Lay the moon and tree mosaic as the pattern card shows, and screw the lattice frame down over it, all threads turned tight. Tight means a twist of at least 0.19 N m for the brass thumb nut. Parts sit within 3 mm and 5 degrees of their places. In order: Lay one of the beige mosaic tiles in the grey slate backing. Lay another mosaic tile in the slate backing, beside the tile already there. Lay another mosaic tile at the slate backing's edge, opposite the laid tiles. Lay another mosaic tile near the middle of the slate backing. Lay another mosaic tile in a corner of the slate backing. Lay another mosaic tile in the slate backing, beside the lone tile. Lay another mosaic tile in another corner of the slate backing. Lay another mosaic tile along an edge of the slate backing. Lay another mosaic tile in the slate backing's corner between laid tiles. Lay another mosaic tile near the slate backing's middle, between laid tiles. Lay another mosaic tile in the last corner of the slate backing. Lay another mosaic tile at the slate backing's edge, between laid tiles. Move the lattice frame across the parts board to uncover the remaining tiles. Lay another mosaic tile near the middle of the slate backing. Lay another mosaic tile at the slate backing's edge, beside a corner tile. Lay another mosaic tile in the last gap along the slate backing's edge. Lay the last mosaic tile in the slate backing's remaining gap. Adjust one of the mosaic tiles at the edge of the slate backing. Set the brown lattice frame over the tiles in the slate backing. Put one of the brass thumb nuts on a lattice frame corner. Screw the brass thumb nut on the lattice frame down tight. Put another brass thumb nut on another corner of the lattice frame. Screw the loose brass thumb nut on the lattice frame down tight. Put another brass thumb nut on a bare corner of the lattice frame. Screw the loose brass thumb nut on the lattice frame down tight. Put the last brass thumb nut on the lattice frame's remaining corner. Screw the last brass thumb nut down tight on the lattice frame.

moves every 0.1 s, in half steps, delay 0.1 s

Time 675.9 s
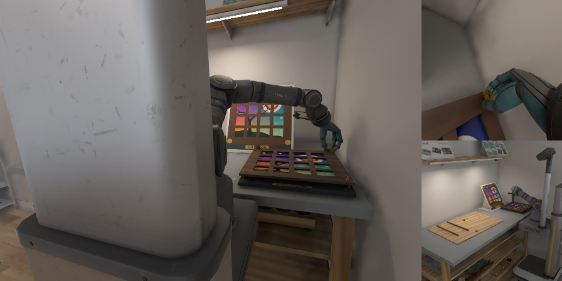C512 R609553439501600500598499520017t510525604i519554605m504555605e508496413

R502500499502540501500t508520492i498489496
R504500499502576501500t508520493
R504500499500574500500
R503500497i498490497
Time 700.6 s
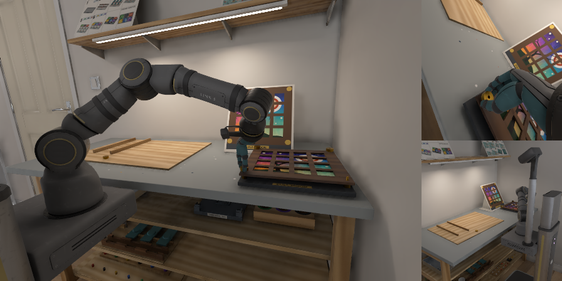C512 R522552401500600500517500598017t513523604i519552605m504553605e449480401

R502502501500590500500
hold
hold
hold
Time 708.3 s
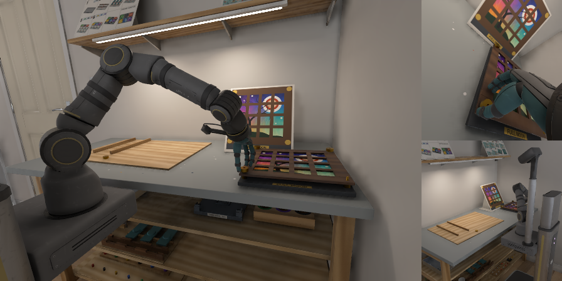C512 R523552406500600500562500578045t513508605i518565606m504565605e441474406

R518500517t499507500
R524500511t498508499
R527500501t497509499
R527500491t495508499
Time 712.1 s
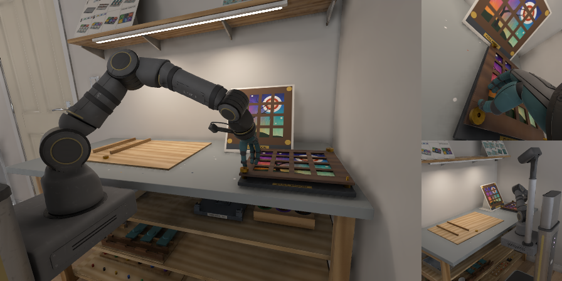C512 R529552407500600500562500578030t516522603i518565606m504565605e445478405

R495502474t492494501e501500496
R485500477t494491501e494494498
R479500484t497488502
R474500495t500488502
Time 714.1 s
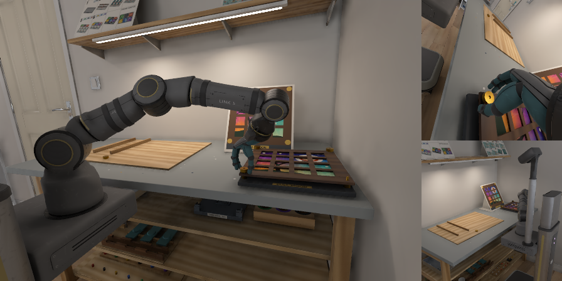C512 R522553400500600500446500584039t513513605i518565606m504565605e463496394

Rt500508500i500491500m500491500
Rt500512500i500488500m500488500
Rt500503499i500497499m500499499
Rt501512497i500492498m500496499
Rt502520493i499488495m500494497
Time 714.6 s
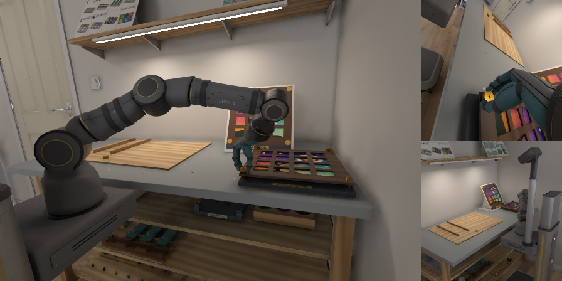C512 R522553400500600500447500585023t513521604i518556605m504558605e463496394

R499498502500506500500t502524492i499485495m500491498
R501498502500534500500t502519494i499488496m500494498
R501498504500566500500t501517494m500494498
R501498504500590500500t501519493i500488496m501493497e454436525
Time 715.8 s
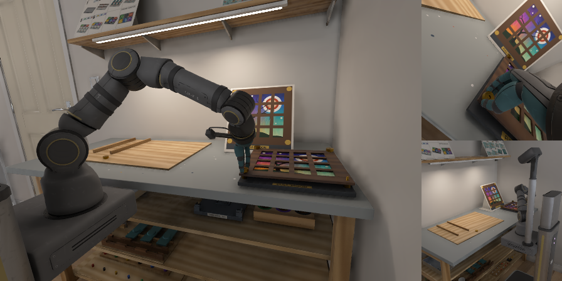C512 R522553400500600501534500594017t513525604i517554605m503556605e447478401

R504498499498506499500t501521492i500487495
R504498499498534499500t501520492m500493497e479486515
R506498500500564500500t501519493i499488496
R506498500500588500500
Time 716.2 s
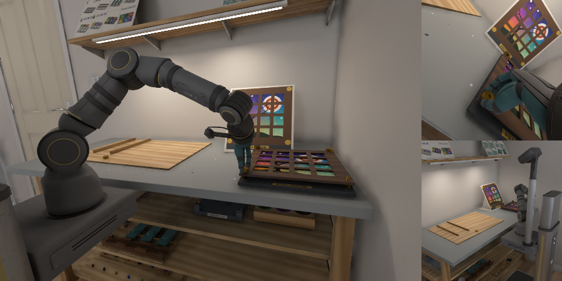C512 R522553400500600500555500583017t513524604i519553605m503555605e444476403

R506498500500592500500t502521492
R504498499498566499500
R505498497499534498500i498487495
hold
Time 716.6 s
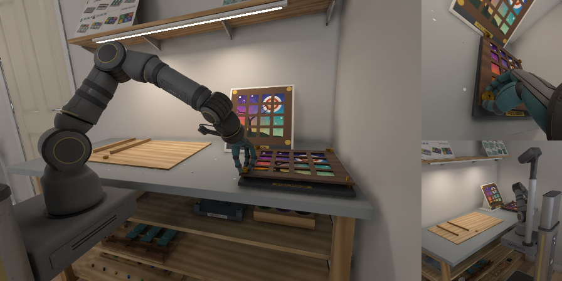C512 R522553401500600500581500559017t509524604i519554605m503555604e436472405

Rt507521492
R505498497500502500500
hold
Rt507522492i498486495
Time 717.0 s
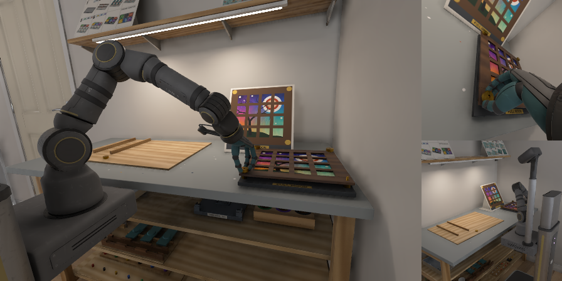C512 R522553401500600500582500558017t510524604i519553605m503555604e436471405

R504498499500506500500
R504498499498536499500t508523492
R505498497498566499500e465496532
R505498497498560499500
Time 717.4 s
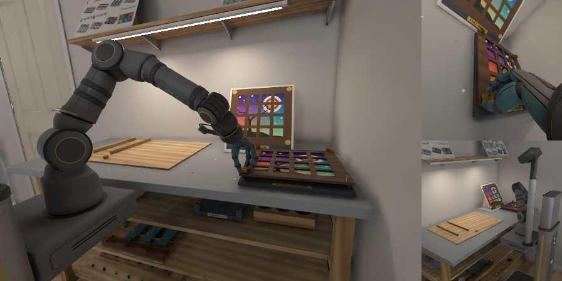C512 R522553401500600500590500543016t514525604i519552605m503555604e433471407

Rt504521492i498488495
R506498493500512500500
Rt504519493i498490496
hold
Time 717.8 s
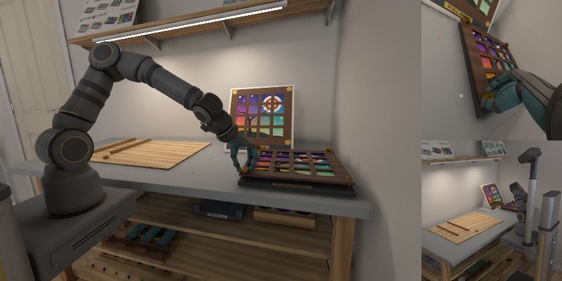C512 R522553401500600501596500529016t513525604i518552604m503555604e431471410

hold
R503498495t503515495i499492497m500495498
Rt501505499i500497500m500498500
Rt500499500i500501500m500501500
Rt500499500i500501500m500501500
R503498497498500499500t500499500i500501500m500502500
Rt500499500i500502500m500503500
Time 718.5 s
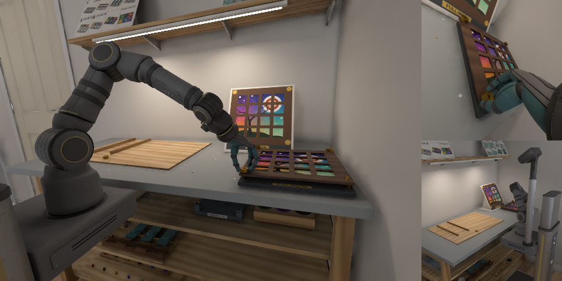C512 R523552401500600501596500528021t514522604i518555605m503557605e431471410

Rt500494500i500505500m500506500
Rt499494500i499507500m500504500
hold
Rt499504500i499498500m500498500
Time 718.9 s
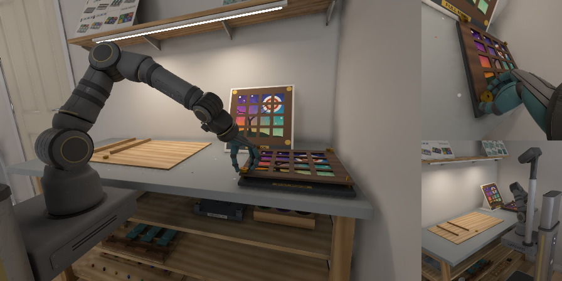C512 R523552400500600500596500529032t513517604i518561605m503561605e431471410

Rt500506500m500492500
Rt500506500i500496500m500496501
Rt500505500i500496500m500496500
Rt500499500i500496500m500496500
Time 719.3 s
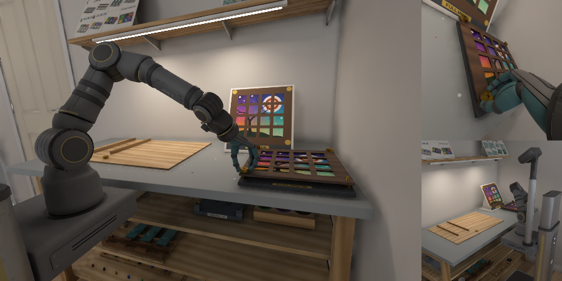C512 R523552400500600500596500529021t513521605i517556605m503555605e431471410

Rt500499500i500496500
Rt501509498i500496499m500498499
Rt502520494i500491497m500496498
R500500500500506500500t502522493i500489496m500495498
R500502500499542502500t502521493i499488496m501494498
R499502502500574500500t502521493i499488496m501493498e472536582
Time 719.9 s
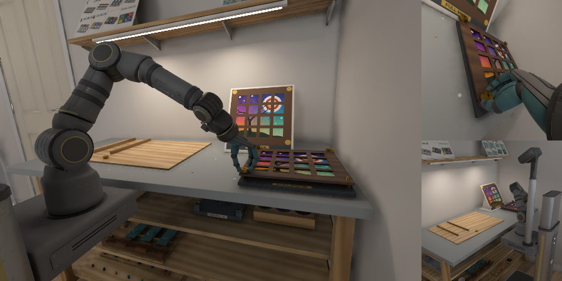C512 R523552400500600500597500522018t513524604i518554605m503554605e430471411

R499500502500568500500t502522492i499487495m501493497
R500500500499540498500t505524491i499485495m500491497
R501500498t508525490m500490496
Rt509524491
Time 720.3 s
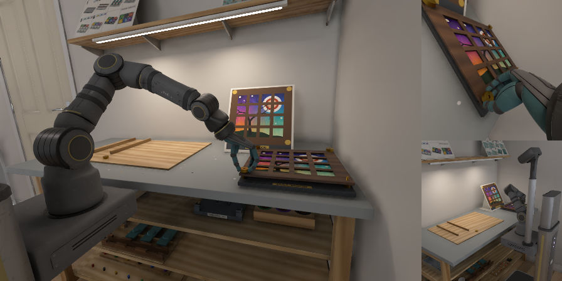C512 R522552401500600500600500492016t508525604i519554605m503554605e427476422

Rt509522492i498486495m501492497
R501500498500504500500t509520493i498488496m501493497
R501500498500526500500t509519494
R502500501500548500500t509518494i498489496
R501498502500546500500m500495498
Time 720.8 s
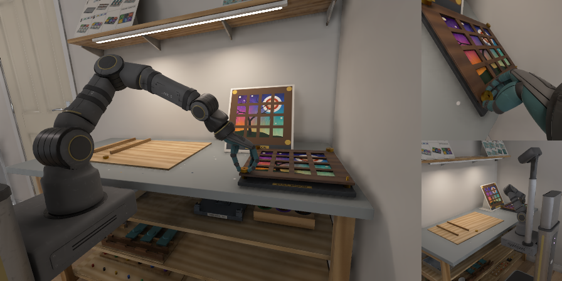C512 R523552400500600500598500480016t509525604i518554605m504553605e426480427

Rt509517494
Rt511517495i499490497
Rt512518494
hold
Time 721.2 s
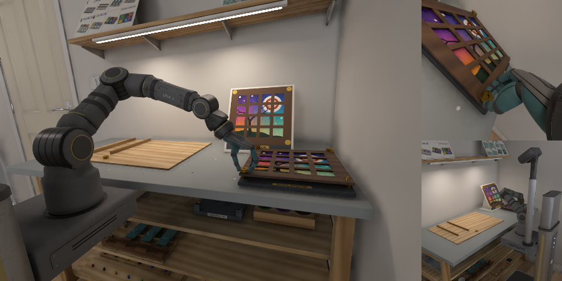C512 R523552400500600500595500469017t509524604i518554605m504553605e426484431

Rt509514496i499492497m500496498
R501500502500496500500t503505499i499497499m500499499
R501500504500490500500t500499500i500501500m500501500
R501500504500480500500t500499500i500501500m500501500
R501500504500474500500t501498500i500502500m500502500
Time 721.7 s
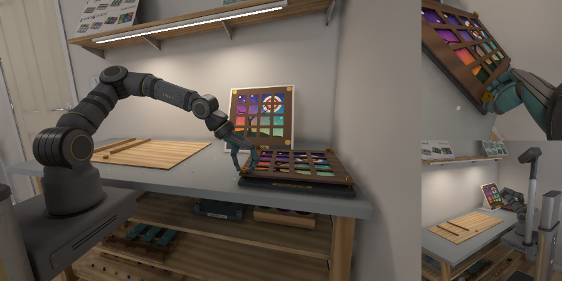C512 R523552401500600500597500474020t507523604i518556605m504555605e426482429

R501500502500478500500t501498500i500502500m500502500
Rt502494500i500506500m500506500
R499500502t504492500i500506500m500507500
Rt504495500
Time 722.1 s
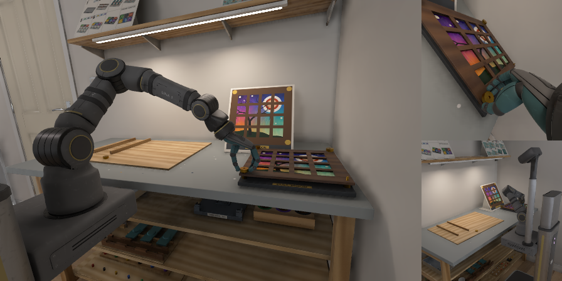C512 R523553401500600500599500484031t509517604i518561605m504561605e426479425

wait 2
Ri500501500
Rt501503500i500498500m500498500
Rt501508500i500492500m500492500
Rt500511500i500489500m500489500
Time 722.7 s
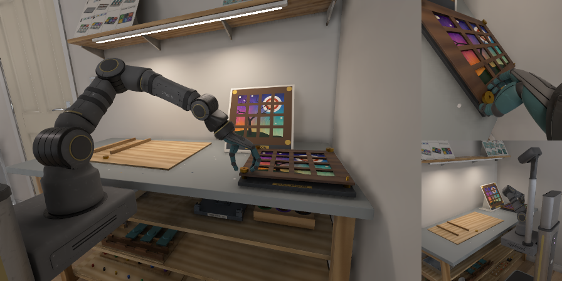C512 R523553401500600500599500483030t513518604i518560605m504561605e426479425

Rt500510500i500490500m500489500
Rt500502500i499499500m500501500
Rt501512496i499494497m500498498
Rt502523491i499487494m500495496
Rt503526489i499484493m500492496
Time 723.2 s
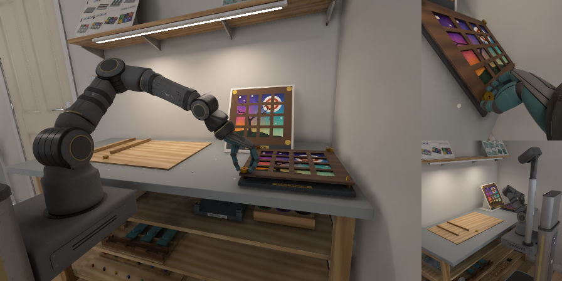C512 R523553401500600500599500483019t513524604i518554605m503556605e426479425

R502498499500502500500t501519494i499487496m500492498
R502498499500516500500t500519493i499487496m501492498
R501498498500532500500t500522492i500485495m501491497
R501498498500544500500t501525490i500483494
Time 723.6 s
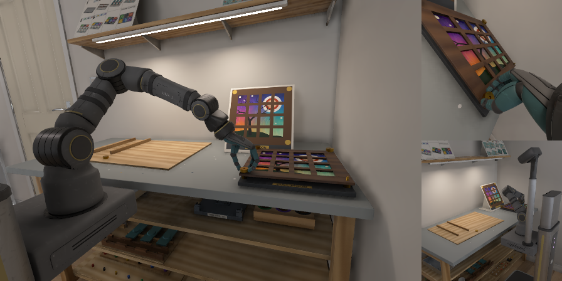C512 R523553401500600500598500479016t514525604i517553605m503555605e426482428

R501498498498546499500t501522492i499486495
R501498498498532499500t501518493i498489496m500493497
Rt502521492i498488496m500491497
R499498496500506500500t504524490i499486494m500490496
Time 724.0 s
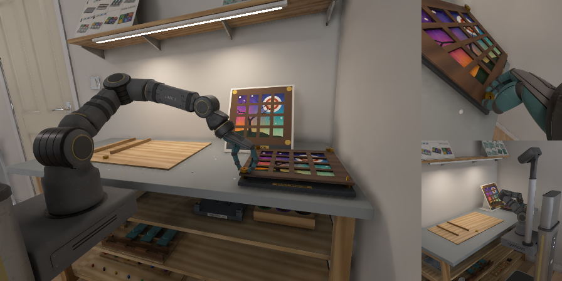C512 R523553402500600500590500457016t511525604i518552605m503556605e425490435

Rt504525490
Rm501489496
R499498496500502500500
R499498496500514500500t505525490
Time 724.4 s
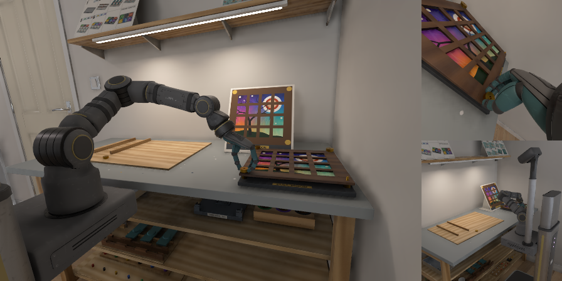C512 R523553402500600500590500455015t511525604i518551604m503555605e425490436

R499498496500524500500e503538521
R499498496500522500500
hold
hold
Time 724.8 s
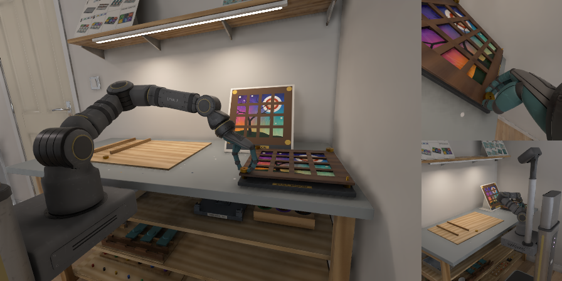C512 R523553402501600500584500446015t510525604i518551604m504556605e426495438

hold
R499498496499516502500
R499498496499526502500t507525489
R499498496498524499500
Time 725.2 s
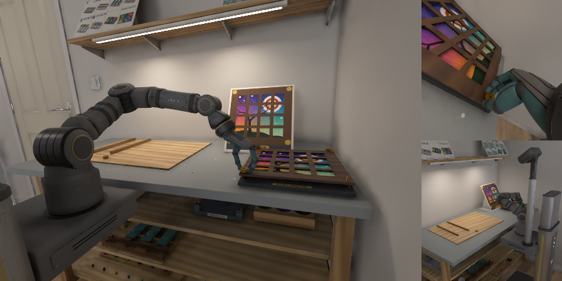C512 R523553402500600500580500440015t510526603i519551604m504556605e426498440

R498498493500514500500
R498498493500506500500
hold
hold
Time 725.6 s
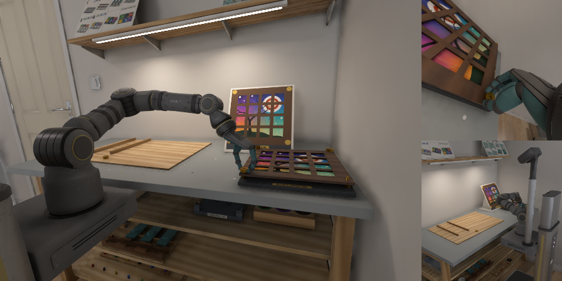C512 R523553402500600500577500436015t510525603i519551604m504556605e427500440

Rt507519493i499491497m500491496
Rt502507498i499497499m500497499
Rt500499500i500501500m500501500
Rt500499500i500501500m500501500
Rt500499500i500502500m500502500
Rt500499500i500502500m500503500
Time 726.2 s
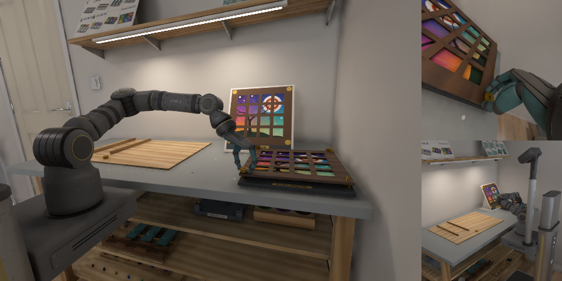C512 R523552401500600500576500435020t510522604i519553604m504558605e427500440

Rt500495500i500506500m500506500
Rt501490500i499511500m499507500
Rt502491500i499511500m499504500
Rt502495501i499506501
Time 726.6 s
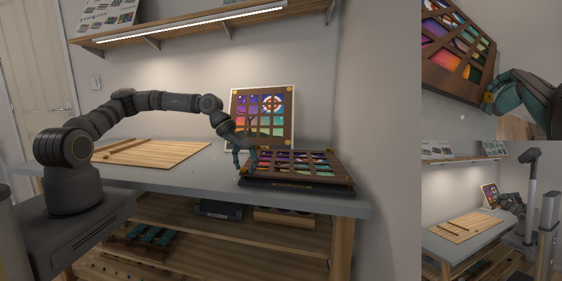C512 R523552401500600500576500435037t511515604i518563605m504565605e427500440

hold
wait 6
R500496500
R500490500
R500472500
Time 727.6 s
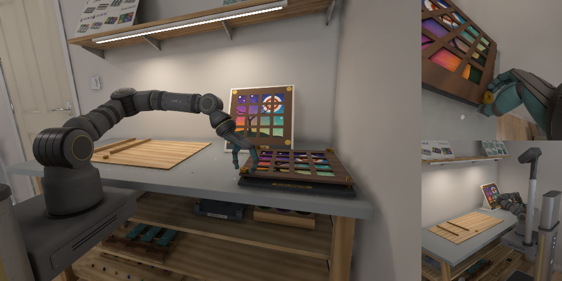C512 R523551401500600500576500435039t512513605i518565605m503565605e427499440

R500454506500498500500
R498452532500484500500
R495462565500470500500
R488478607500450500500e452474502
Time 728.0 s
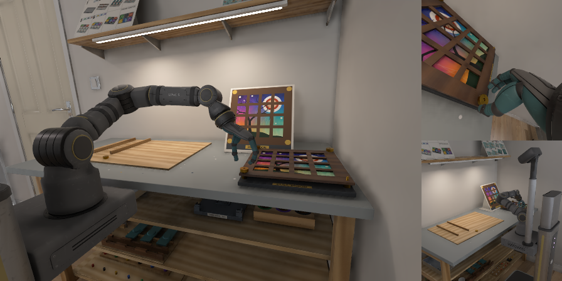C512 R523545406500600500581500441039t512513605i518565605m503565605e424496439

R480490637500438500500
R467498655500430500500
R456500658500430500500
R444500655500432500500
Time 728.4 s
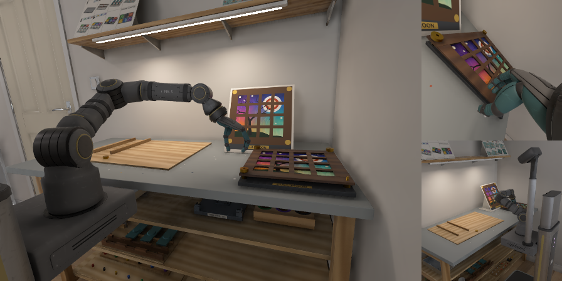C512 R518543431500600500597500477039t512513605i518565605m503565605e414490439

R437500651500436500500e445474487
R428500646502438501500e448476486
R420500642501438502500e452478485
R410498635502440501500
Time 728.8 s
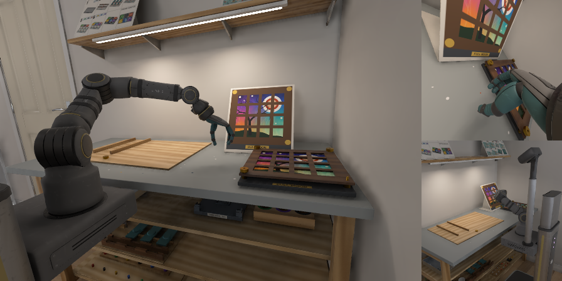C512 R506543457501600500599499516039t512513605i518565605m503565605e404486437

R403500631500442500500
R394500625500446500500
R389500619499446502500
R381500611501448502500e462488479
